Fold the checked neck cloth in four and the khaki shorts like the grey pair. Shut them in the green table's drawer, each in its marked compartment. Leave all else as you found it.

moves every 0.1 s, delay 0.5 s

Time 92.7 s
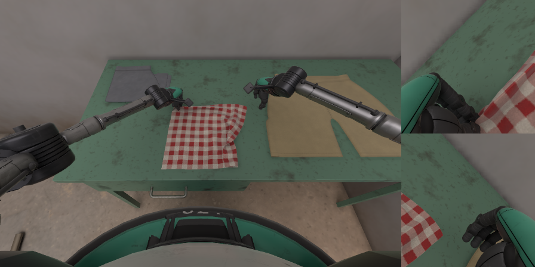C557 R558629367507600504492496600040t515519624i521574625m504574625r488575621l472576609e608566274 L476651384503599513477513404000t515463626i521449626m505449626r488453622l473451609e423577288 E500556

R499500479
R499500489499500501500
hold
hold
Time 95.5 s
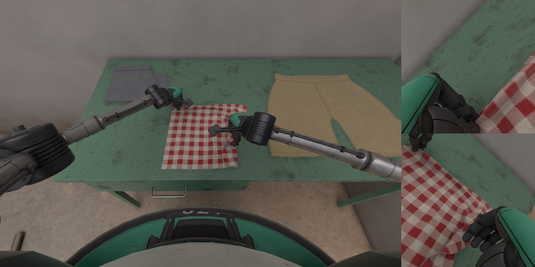C557 R529634331500600498495502600040t515519624i521574625m504574625r488575621l472576609e607574267 L476651384503599513477514404000t515463626i521449626m505449626r488453622l473451609e423577288 E500556

R482517496e484510505
R483519496e484509504
R487520497e487508502
R492521496
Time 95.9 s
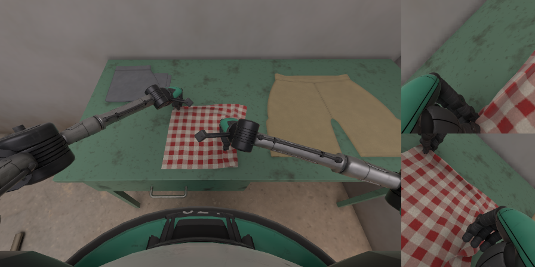C557 R521638329500600498497502600040t515519624i521574625m504574625r488575621l472576609e601580269 L476651384503599513477514404000t515463626i521449626m505449626r488453622l473451609e423577288 E500556

R499522497
R505521497
R511514498
R516505497
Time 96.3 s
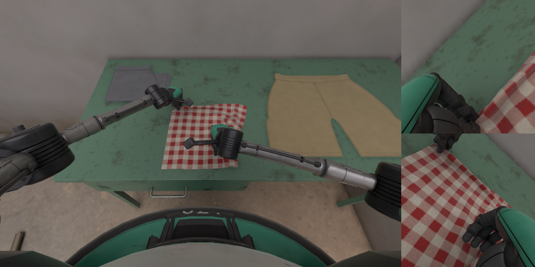C557 R513645327500600498497502600040t515519624i521574625m504574625r488575621l472576609e594584270 L476651383503599513477513404000t515463626i521449626m505449626r488453622l473451609e423577288 E500556

R520499498
R523499498
R525500497
R527500497
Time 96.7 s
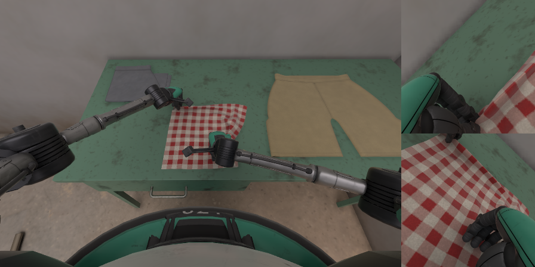C557 R514654326500600498497502600040t515519624i521574625m504574625r488575621l472576609e592586269 L476651384503599513477514404000t515463626i521449626m505449626r488453622l473451609e423577288 E500556

R527500497
R526500497e518486493
R523500496
R521499496
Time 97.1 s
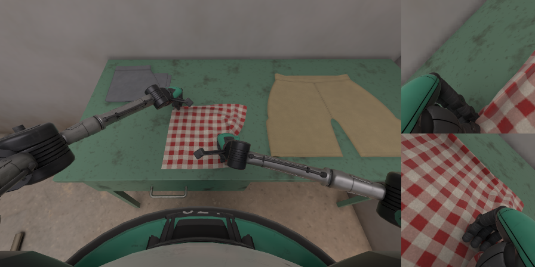C557 R522654325500600499497501600040t515519624i521574625m504574625r488575621l472576609e598584266 L476651384503599513477514404000t515463626i521449626m505449626r488453622l473451609e423577288 E500556

R518500496
R516500496
R513500496
R511499497
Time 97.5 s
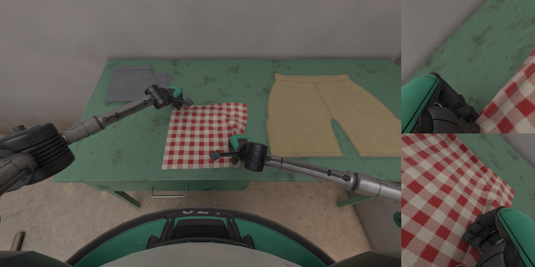C557 R533654324500600498497502600040t515519624i521574625m504574625r488575621l472576609e605579262 L476651384503599513477514404000t515463626i521449626m505449626r488453622l473451609e423577288 E500556

R508499498
R507500498
hold
hold
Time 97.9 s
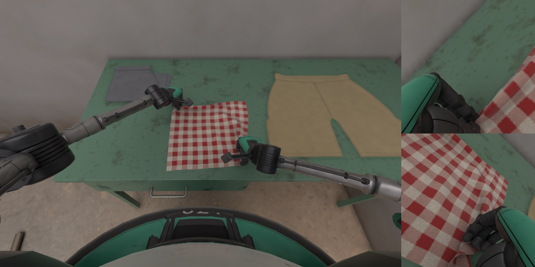C557 R540654322500600498497502600040t515519624i521574625m504574625r488575621l472576609e611575259 L476651384503599513477514404000t515463626i521449626m505449626r488453622l473451609e423577288 E500556

hold
hold
R502500498
R505500496
